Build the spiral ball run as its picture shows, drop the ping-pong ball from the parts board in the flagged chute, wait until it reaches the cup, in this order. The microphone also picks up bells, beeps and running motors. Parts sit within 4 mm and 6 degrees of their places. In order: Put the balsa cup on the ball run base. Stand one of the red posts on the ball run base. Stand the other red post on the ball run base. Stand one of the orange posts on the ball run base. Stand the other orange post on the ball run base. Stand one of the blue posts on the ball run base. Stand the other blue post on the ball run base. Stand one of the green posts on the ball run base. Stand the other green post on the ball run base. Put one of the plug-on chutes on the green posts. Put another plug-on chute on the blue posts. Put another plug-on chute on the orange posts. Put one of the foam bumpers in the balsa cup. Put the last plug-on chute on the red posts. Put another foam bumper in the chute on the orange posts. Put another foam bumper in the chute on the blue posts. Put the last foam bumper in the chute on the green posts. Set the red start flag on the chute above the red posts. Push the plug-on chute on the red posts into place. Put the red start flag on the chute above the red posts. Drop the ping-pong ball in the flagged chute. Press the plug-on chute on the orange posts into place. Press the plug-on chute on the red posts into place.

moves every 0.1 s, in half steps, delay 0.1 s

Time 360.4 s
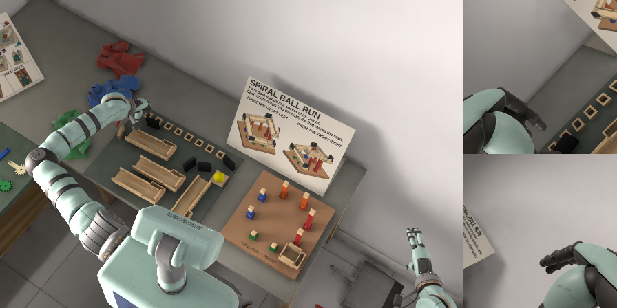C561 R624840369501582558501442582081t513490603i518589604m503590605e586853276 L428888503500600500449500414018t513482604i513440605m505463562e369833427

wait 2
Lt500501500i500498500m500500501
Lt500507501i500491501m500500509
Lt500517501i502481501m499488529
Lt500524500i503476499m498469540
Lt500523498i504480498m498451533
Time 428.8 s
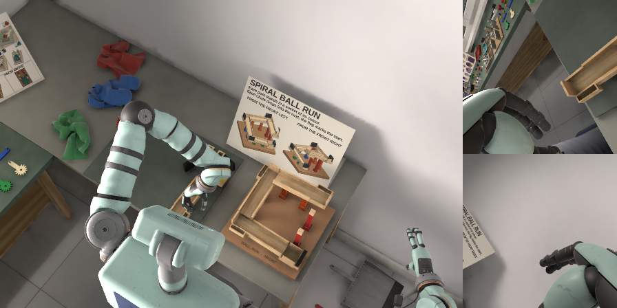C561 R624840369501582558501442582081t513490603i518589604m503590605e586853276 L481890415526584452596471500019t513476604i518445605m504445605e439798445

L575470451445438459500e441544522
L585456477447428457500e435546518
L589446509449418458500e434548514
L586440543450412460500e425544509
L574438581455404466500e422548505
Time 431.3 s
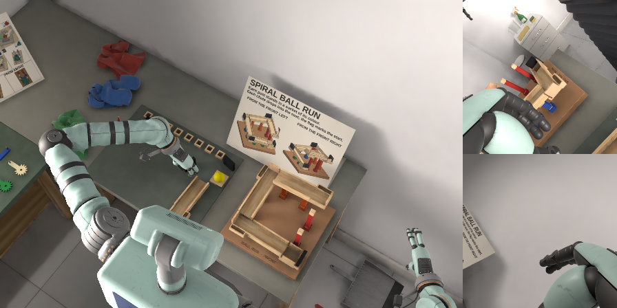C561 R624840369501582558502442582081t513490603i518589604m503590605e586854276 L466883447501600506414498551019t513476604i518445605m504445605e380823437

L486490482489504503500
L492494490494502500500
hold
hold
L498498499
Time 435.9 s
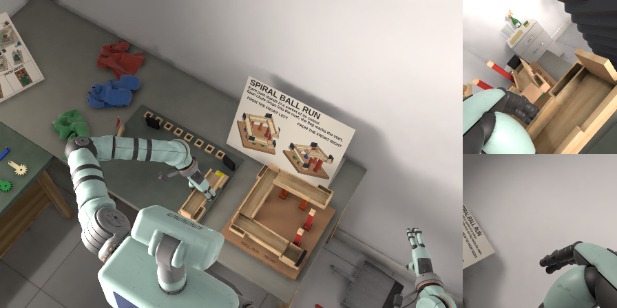C561 R624840369501582558502442582081t513490603i518589604m503590605e586853276 L483905438499600500415499553051t513492605i517428605m503428605e396841444

L587458467
L588462465t499485498i500510500
L587464467
L589466467
L590468466501498498500
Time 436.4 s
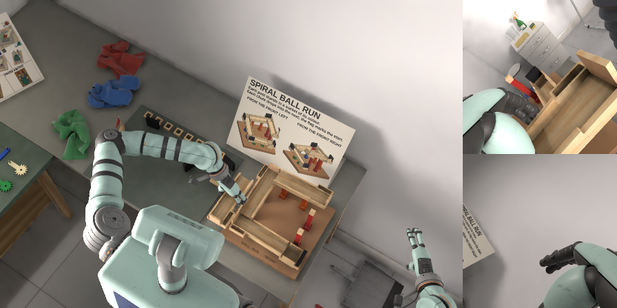C561 R624840369501582558502442582081t513490603i518589604m503590605e586853276 L509895429499600500415499553051t512492604i517428605m503428605e419840449

L589468467
L589468467
L589468467e591482491
L589468467
L590470466
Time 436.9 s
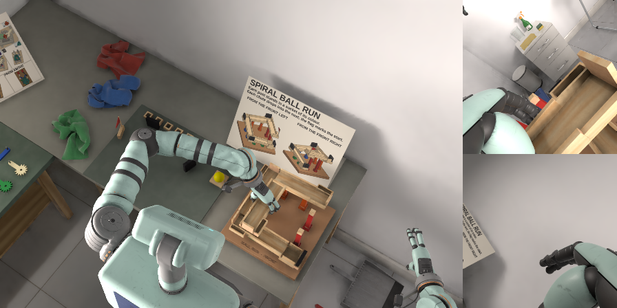C561 R624840369501582558502442582081t513490603i518589604m503590605e586853276 L535887420499600500415499553051t511492604i518428605m503428605e445836447

L590472466
L589476467
L585482468t502484498
L575492472
L550514482
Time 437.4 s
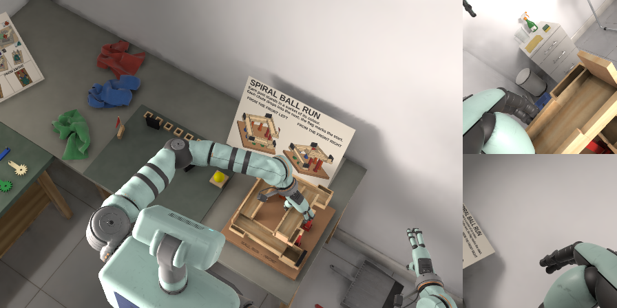C561 R624840369501582558502442582081t513490603i518589604m503590605e586853276 L559882410499600500415499553051t512492604i518428605m503428605e469834435

L525530492
L507522498
hold
hold
hold
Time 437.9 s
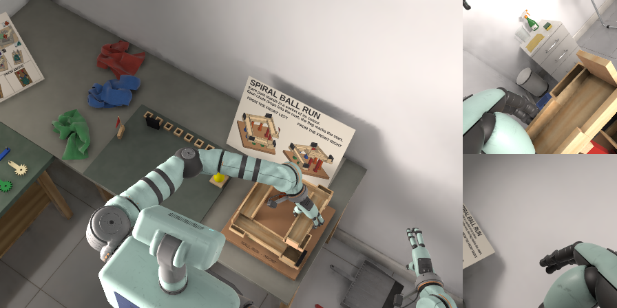C561 R624840369501582558501442582081t513490603i518589604m503590605e586853276 L563887409500600500415500553051t512492604i518428605m503428605e472837432

L498500501499500498500
L499502504
L497508503498502499500
L496512499
L496514499
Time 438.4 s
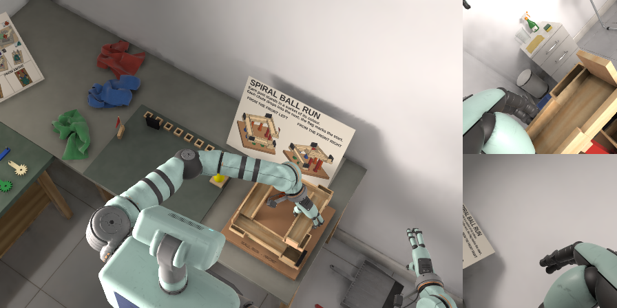C561 R624840369501582558502442582081t513490603i518589604m503590605e586853276 L563889409500600499416501554051t512492604i518428605m503428605e472839431

L496516499
L496516501499500496500
L494514500
L494508500499498498500
hold
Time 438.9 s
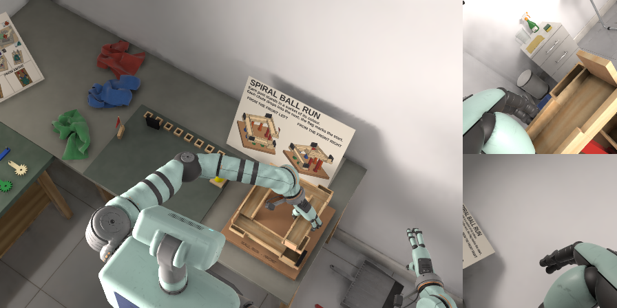C561 R624840369501582558502442582081t513490603i518589604m503590605e586853276 L562894410502600498415503553051t512492604i518428605m503428605e470843431

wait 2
Lt500492500i500505500m500503500
L498496499t500500501i500501500m500501500
L498494499t500501500i500499500m500499500
Lt500501500i500498500m500498500
L496494499t500501500i500497500m500497500
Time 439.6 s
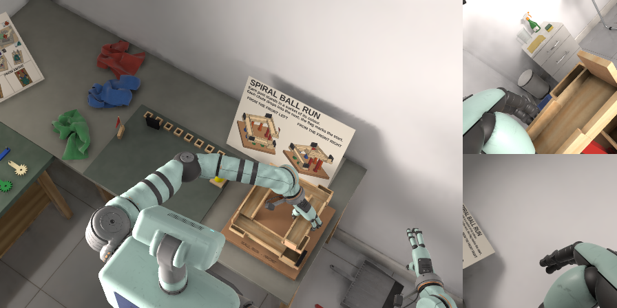C561 R624840369501582558502442582081t513490603i518589604m503590605e586853276 L563894410502600498415503553054t512494605i518427605m503427605e470843431

L496488501t500502500i500497500m500497500
L490466508498496499500t500508500i500493500m500493500
L481446516498492501500t500507500i500495500m500495500e484464521
L466458537495482503500e467466531
L450484557493470504500t500501500
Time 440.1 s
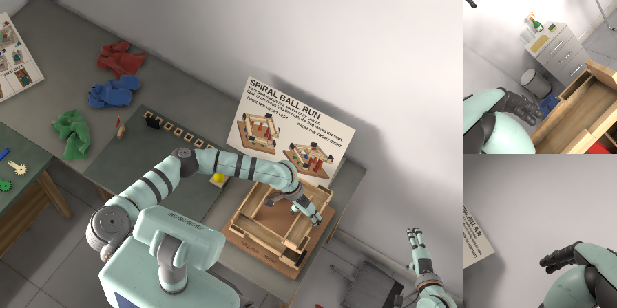C561 R624840369501582558501442582081t513490603i518589604m503590605e586853276 L560886413502600497413503548068t512501605i518420606m503420605e466837437

L444500566491466504500
L444508566491466504500
L444514564491468504500
L444518564491468504500
L444518564491466504500
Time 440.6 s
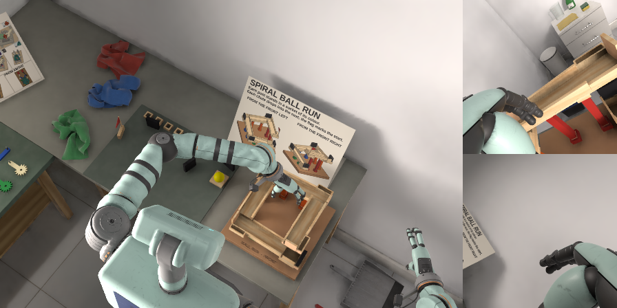C561 R624840369501582558501442582081t513490603i518589604m503590605e586853276 L545888431501599488402503518068t512501605i518420606m503420605e448837445

L444520564491466502500
L444520564491468502500
L444520564491468502500
L444520564490466499500e450502508
L442522563490466497500
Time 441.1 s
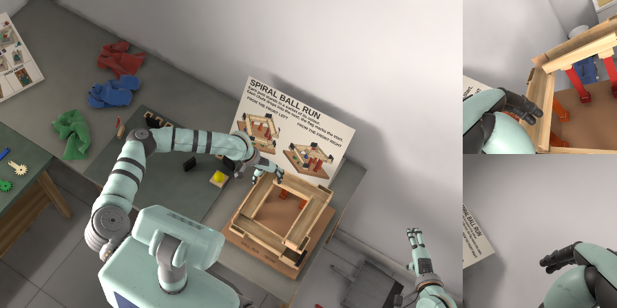C561 R624840369501582558501442582081t513490603i518589604m503590605e586853276 L531894449504598480401501485068t512501605i518420606m503420605e432838449

L442524563492468498500
L444522564492468498500
L444526564490466497500
L442530563490466497500
L442538563493466496500
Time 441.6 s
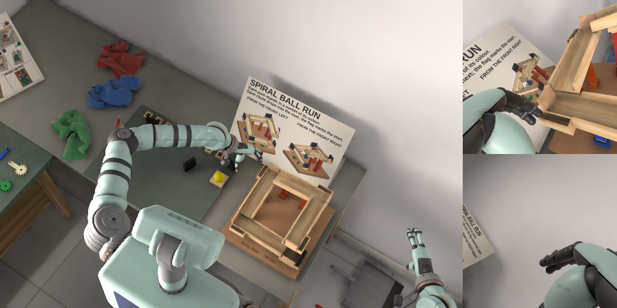C561 R624840369501582558501442582081t513490603i518589604m503590605e586853276 L516902468514595474411501454068t512501605i518420606m503420605e420841449

L442544563493466496500
L448554557495470497500
L456562549495474495500
L469564531497482497500
L483558516500490500500
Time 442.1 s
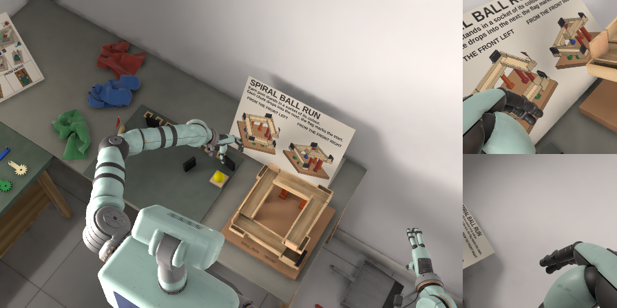C561 R624840369501582558501442582081t513490603i518589604m503590605e586853276 L503917483525593473427499431068t512501605i518420606m503420605e415850446

L492534506
hold
L499498498501500498500
hold
L499498498500500500500
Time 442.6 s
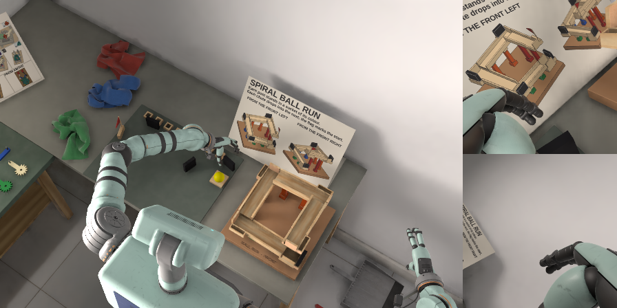C561 R624840369501582558501442582081t513490603i518589604m503590605e586853276 L502924485527593473429500429068t512501605i518420606m503420605e416854445

hold
Lt501498500i500502500m500503500
L499506498t501496500i500504500m500505500e508500500
L499516498i500504500
L501520498t500496500i500504500m500505500
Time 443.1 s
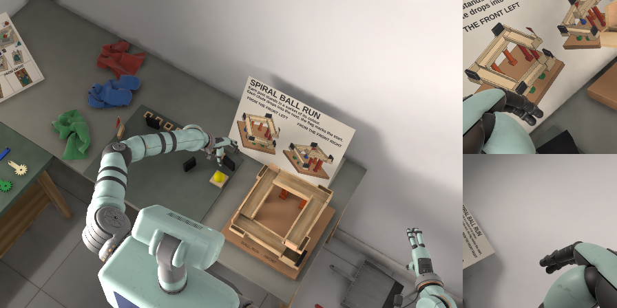C561 R624840369501582558501442582081t513490603i518589604m503590605e586853276 L502925485526593473429500429063t513498605i518423606m503423605e418854444

L499520498t500496500i500504500m500505500
L498516499t500496500i500504500m500505500
L496510499t500496500i500504500m500505500
L497504497t500496500i500504500m500505500
Li500504500m500505500
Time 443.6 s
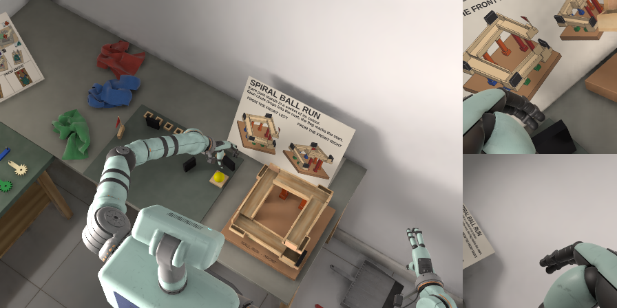C561 R624840369501582558502442582081t513490603i518589604m503590605e586853276 L502930485526593473429500429051t513493605i518429606m503430605e419858443

Lt500496500i500505500m500505500
Li500505500m500505500
Lt500496500i500505500m500505500
Lt500496500i500505500m500505500
Lt500496500i500505500m500505500
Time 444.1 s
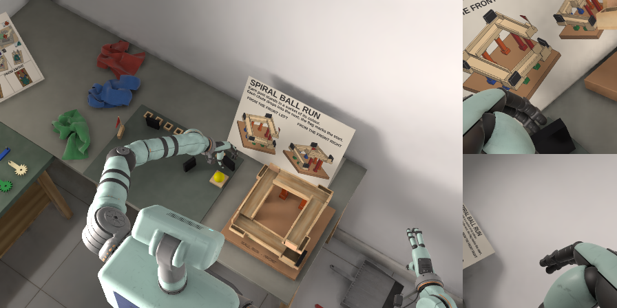C561 R624840369501582558502442582081t513490603i518589604m503590605e586853276 L502930484526593473429500429039t513488605i518435606m503438605e419858443

Lt500496500i500506500m500505500
Lt500495500i500506500m500505500
Lt500495500i500506500m500505500
Lt500495500i500506500m500505500
Lt500495500i500506500m500505500
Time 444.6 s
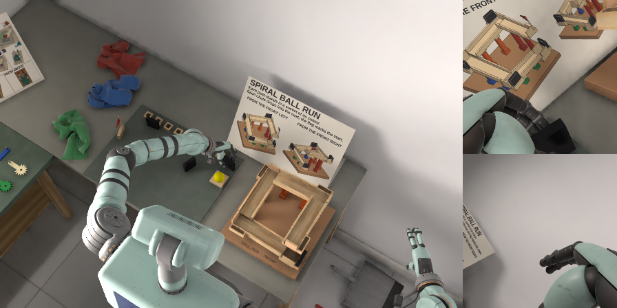C561 R624840369501582558502442582081t513490603i518589604m503590605e586853276 L502930484526593473429500429025t513482605i517444606m503445605e419858443

Lt500494500i500506500m500506500
Lt500494500i500506500m500506500
Lt500494500i500506500m500506500
Lt500494500i500506500m500506500
Lt500498500i500507500m500506500
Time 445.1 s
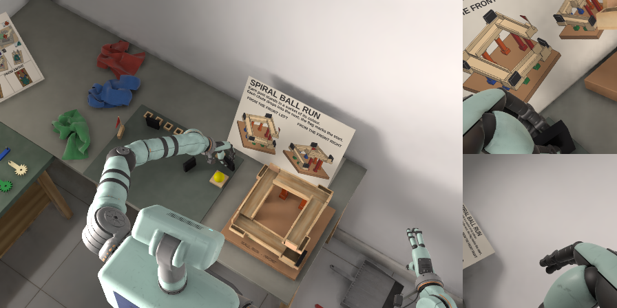C561 R624840369501582558502442582081t513490603i518589604m503590605e586853276 L502930484526593473429500429010t513475605i518452606m503453606e419857443

L498492499t500494498i500504498m500502498
L501462498t500488496i500506496m501502497
L503428497500498500500t501482494i499508496m501503497
L510406492t501484495
L520398487500498500500i499509497m500506498
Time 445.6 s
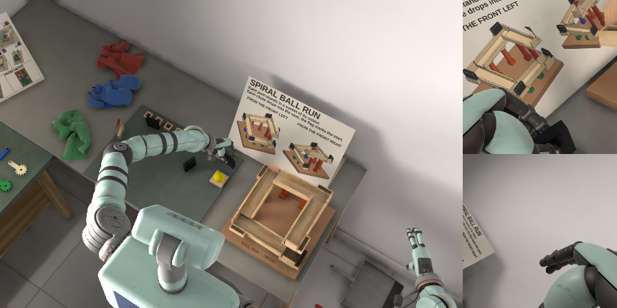C561 R624840369501582558501442582081t513490603i518589604m503590605e586853276 L503920484526593474430500429008t513473604i518454605m504453605e416848446

L534398480
L548406475500498500500i500510496
L562420469498496499500
L572430461498494499500e549462509
L580444457500494500500e561470505
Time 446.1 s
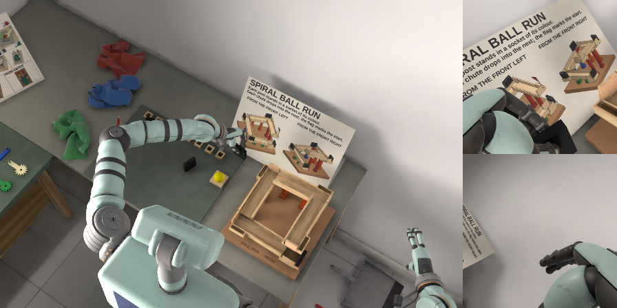C561 R624840369501582558502442582081t513490603i518589604m503590605e586853276 L516896478527593474432500426007t513473604i518454606m503454606e422834450

L586456454500494500500e572484500
L591468453500492500500e580494496
L593474454501492498500e585496489
L591480453501492498500
L591480451501492498500
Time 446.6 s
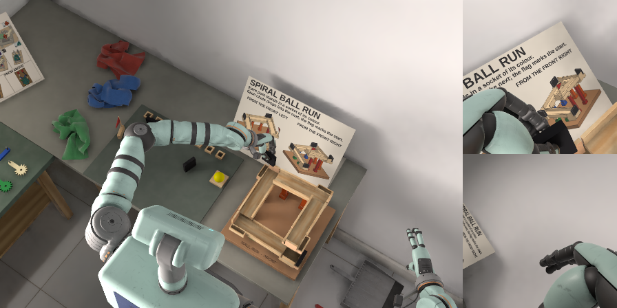C561 R624840369501582558502442582081t513490603i518589604m503590605e586853276 L542886465529593476438499422007t513473604i519454606m503454606e443831447

L591482451501492498500
L593482452502492499500
L593484452502492499500
L593488452501492498500
L588496455501492498500t503486495
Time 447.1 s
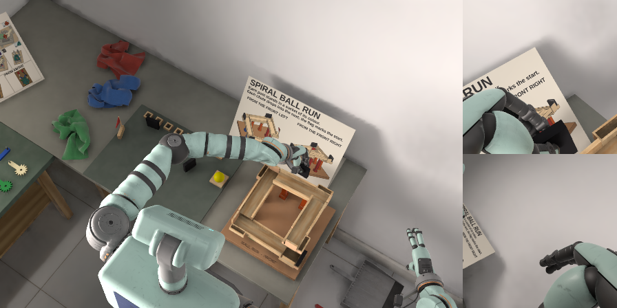C561 R624840369501582558502442582081t513490603i518589604m503590605e586853276 L568882451531593479444500417007t513473604i519454606m503454606e470832435

L577504460502494499500
L551522472502496499500
L525534484
L506524493
hold
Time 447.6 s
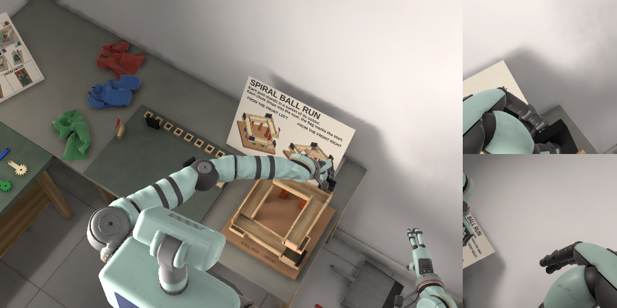C561 R624840369501582558502442582081t513490603i518589604m503590605e586853276 L584888443531593480447500415007t514474604i519454606m503454606e484836419

hold
hold
L496498499
hold
L494496498504500499500
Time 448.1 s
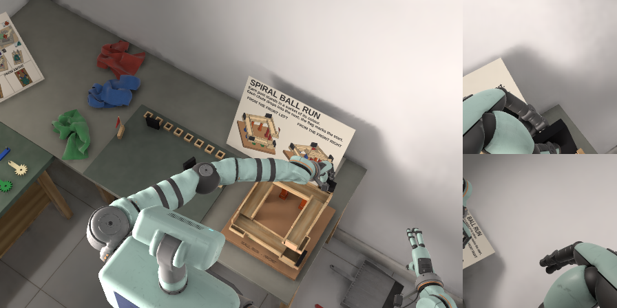C561 R624840369501582558502442582081t513490603i518589604m503590605e586853276 L584888443532593480447500415007t514474604i519454606m503454606e484836419

L490498497509504496500
L489500495509506496500e487496517
L493500496505504497500e496496507
L495504497e503502497
L496508499
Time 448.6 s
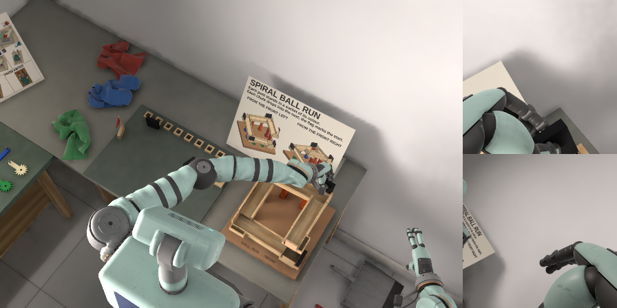C561 R624840369501582558501442582081t513490603i518589604m503590605e586853276 L583889443534593485444507417007t514474604i519454606m503454606e482836422

L496510499
L495510497t501486496m501506497
L494510498
L496510499
L497508497
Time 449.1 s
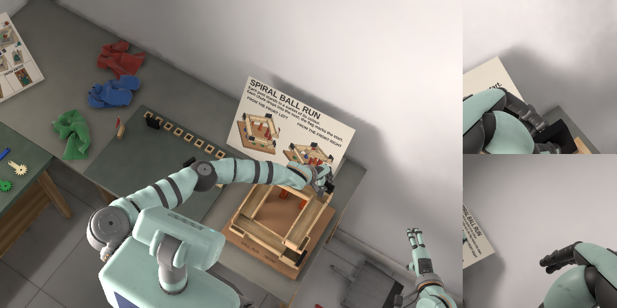C561 R624840369501582558502442582081t513490603i518589604m503590605e586853276 L583893443534593485444506417007t514474604i519454606m504454606e482838420

hold
hold
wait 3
L494494498
L492494498
hold
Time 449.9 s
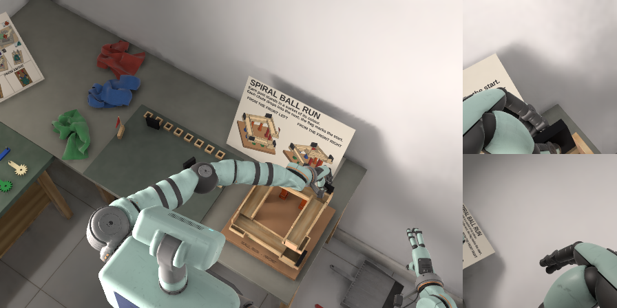C561 R624840369501582558502442582081t513490603i518589604m503590605e586853276 L583894443534593485444506417007t514474605i519454605m504454606e482838421

hold
hold
Lt500492498i499505498m500503498
L496494499t500499500i500501500m500501500
L496492499t500501500i500499500m500499500
Lt500501500i500498500m500498500
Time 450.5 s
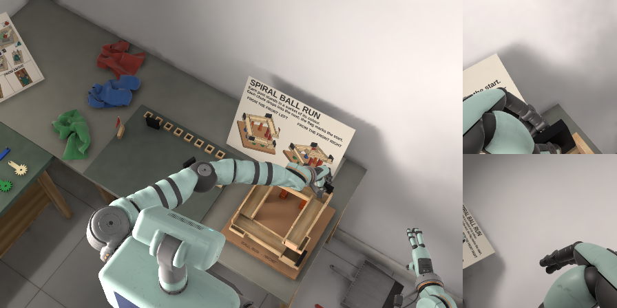C561 R624840369501582558502442582081t513490603i518589604m503590605e586853276 L583894443534593485444506417009t514475605i519453606m504454606e482838421

L497494497t500502500i500498500m500497500
L494488498t500502500i500497500m500497500
L490462499500502500500t500507500i500489500m500489500
L481440503499508502500i500489500m500489500
L455454513501518504500t499503500i499491500
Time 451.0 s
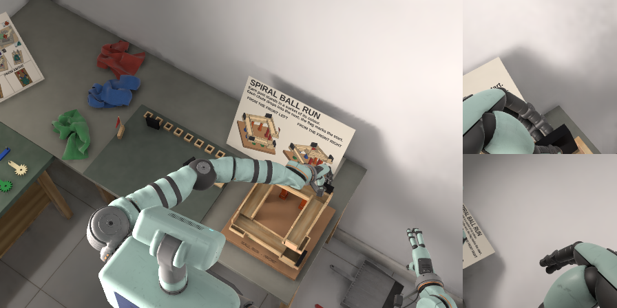C561 R624840369501582558502442582081t513490603i518589604m503590605e586853276 L582888443533593484443506418021t514480605i519447606m504447606e479834425

L430478521503530505500m499496500
L419496524503536505500e424492561
L419508526503536505500
L419514524504536507500
L420516522504536507500
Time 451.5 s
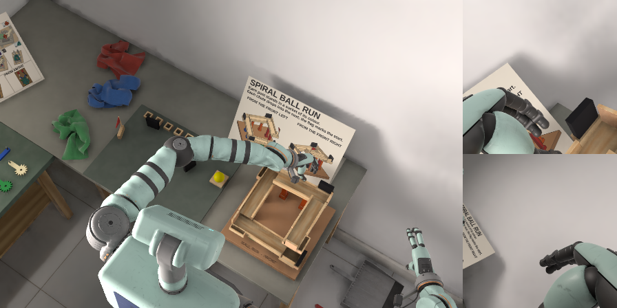C561 R624840369501582558501442582081t513490603i518589604m503590605e586853276 L563886450524595480422506438029t513481605i518440606m503440606e459832441

L420518522503536505500
L419522524503536505500
L419522526505536505500
L421522525505534503500
L420524522505534503500
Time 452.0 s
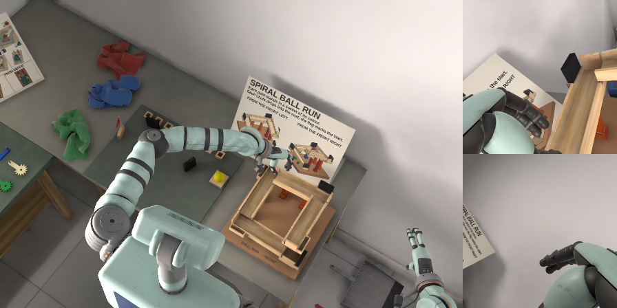C561 R624840369501582558501442582081t513490603i518589604m503590605e586853276 L541892457512597479406505467029t513481605i518440606m503440606e441838447

L420524522505536503500
L419522524505536503500
L419522524507536504500
L419524524508536502500
L419524524506536502500
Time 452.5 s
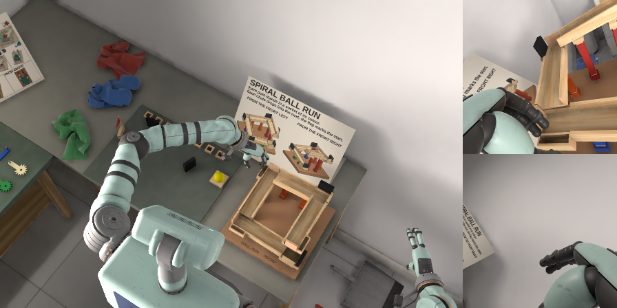C561 R624840369501582558501442582081t513490603i518589604m503590605e586853276 L520898464503599483400503501029t513481605i518440606m503440606e427845448

L419524524506534502500
L422524523506534502500
L422522523506534500500e476508498
L420522522506536500500
L420524522506536500500
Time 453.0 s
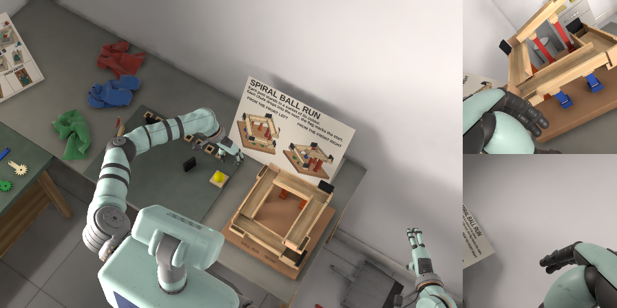C561 R624840369501582558502442582081t513490603i518589604m503590605e586853276 L498906471499599490406502534029t513481605i518440606m503440606e418849446

L422524523506534500500
L420528522506534500500
L420530522507534498500
L422532523507534498500
L424536522507532498500
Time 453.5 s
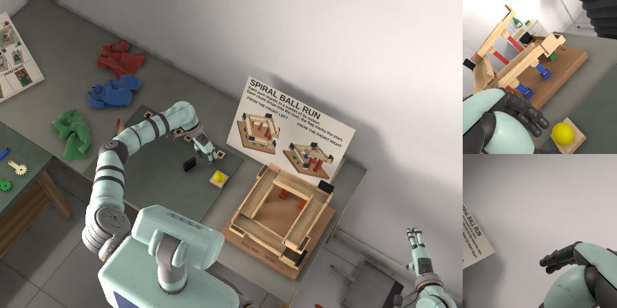C561 R624840369501582558501442582081t513490603i518589604m503590605e586853276 L477914478499600497422501563029t513481605i518440606m503440606e414852445

L440542517504526499500
L458544510504518501500
L479526503502510501500
L492506500
hold
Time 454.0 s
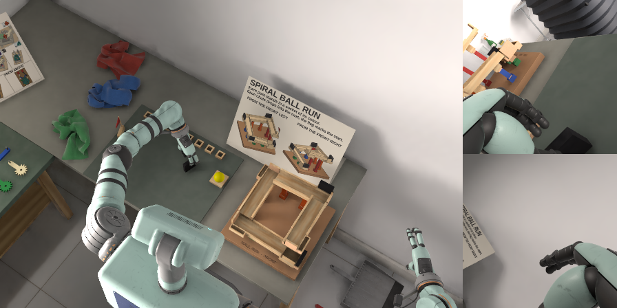C561 R624840369501582558502442582081t513490603i518589604m503590605e586853276 L465923482500600499435501576029t513481605i518440606m503440606e417856444

hold
hold
hold
L501498498
L502498499
hold
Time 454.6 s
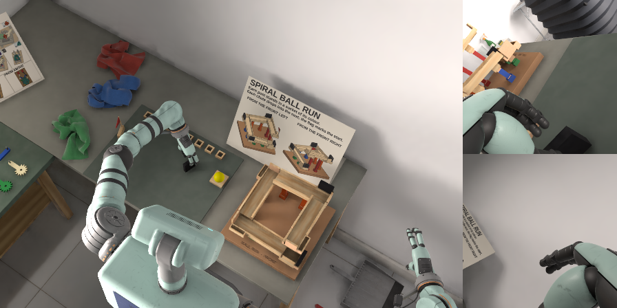C561 R624840369501582558501442582081t513490603i518589604m503590605e586853276 L465923482500600500435500576029t513481605i518440606m503440606e418856444

L498498499
hold
hold
L498508499t500492500i500507500m500506500
L498518499502498501500
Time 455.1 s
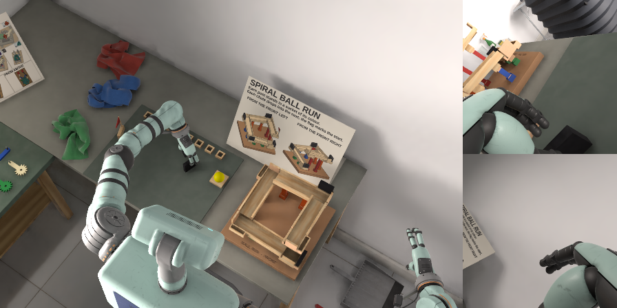C561 R624840369501582558501442582081t513490603i518589604m503590605e586853276 L465925483500600500435500576027t513480605i518441606m503441606e419856444

L501522498i500507499m500506499
L499522498t500493499i500507499m500506499
L499516498t500494500i500506500m500506500
L499510498
Lt500501500i500499500
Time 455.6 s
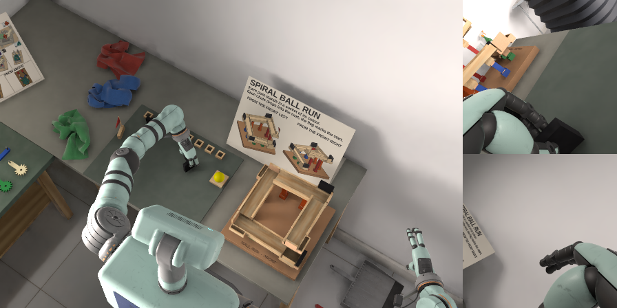C561 R624840369501582558501442582081t513490603i518589604m503590605e586853276 L466930482500600500434500575009t513472605i518450606m503450606e422859443

Lt500494498i500503498m500501499
Lt501488496i500507497m500502498
L498500499t501484494i499509497m501503498
Lt501486495
L501494498t501486495i499509497m500505498
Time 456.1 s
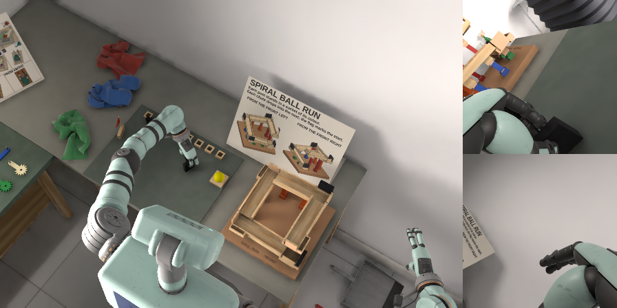C561 R624840369501582558501442582081t513490603i518589604m503590605e586853276 L466930483500600500434499575007t513470604i517451605m504450605e423859442

L509468496m500505498
L525438492500496500500e468470512
L548428484501492498500
L570430477499490498500
L585436477498490499500
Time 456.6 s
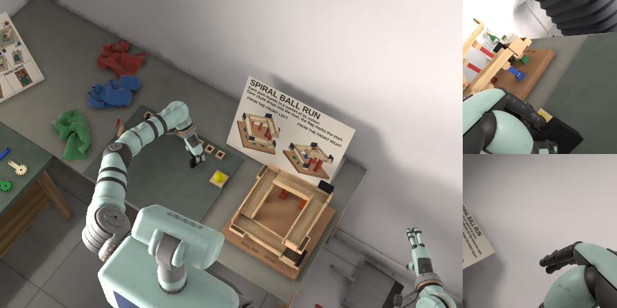C561 R624840369501582558501442582081t513490603i518589604m503590605e586853276 L476916480500600501431499572007t513470604i517451605m503450605e418853445

L589442478498490499500
L591446476499488498500
L591450474501488498500
L590452474501488498500
L589452476501488498500e557476503
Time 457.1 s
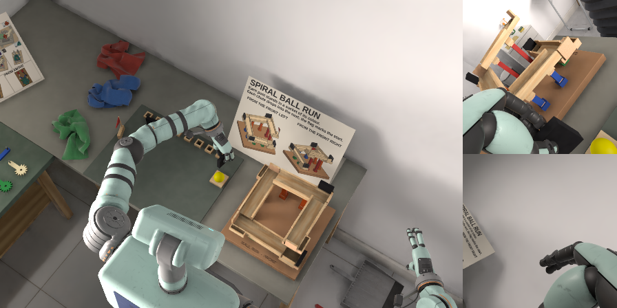C561 R624840369501582558502442582081t513490603i518589604m503590605e586853276 L502902473500600500423500564007t513470604i517451605m503450605e429848447

L591456476500488500500e566474501
L593458475500488500500e572478494
L589466476501488498500e571484490
L580476478501488498500e568486485
L554504483501492498500
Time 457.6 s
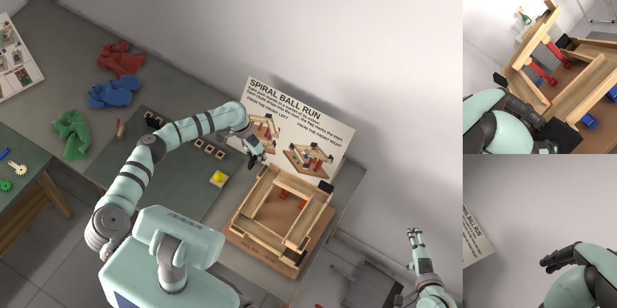C561 R624840369501582558502442582081t513490603i518589604m503590605e586853276 L527893466499600500416499555007t513470604i517451605m503450605e447842445

L527526491501496498500
L509520498
L498504499
hold
hold
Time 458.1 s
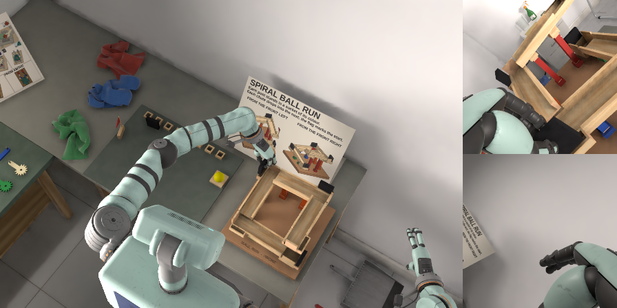C561 R624840369501582558501442582081t513490603i518589604m503590605e586853276 L531897465500600500415500553007t513470604i517451605m503450605e452844442

hold
hold
L499500498497500495500
L501500496496498493500
L499500498497498495500
L496502499
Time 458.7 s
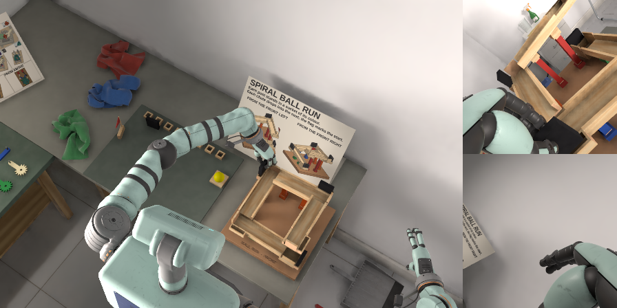C561 R624840369501582558502442582081t513490603i518589604m503590605e586853276 L532898464503600498415504553007t513470604i517451605m503450605e451845442

L497506497
L497510497
L498512499
L498512499
L497510497
